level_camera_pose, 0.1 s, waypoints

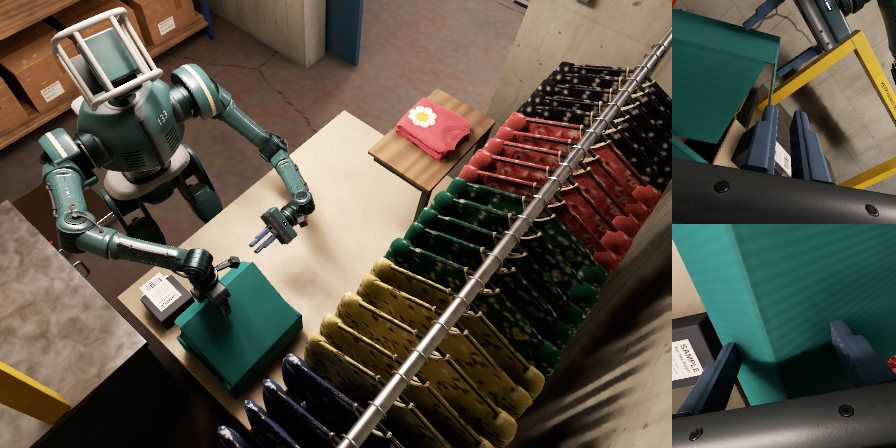R -294 1267 551, 4 100 -3, 75 -5 -66, 79. L -200 1265 725, -65 0 -76, -59 -64 50, 13. Base. Camera 1501, 2 84 54, 100 -3 0
R427817388504600497575495434079 L450816431435500424441436550013 B500500500

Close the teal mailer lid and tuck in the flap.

R427818387510599492574487434071 L450816431435500424442436550013
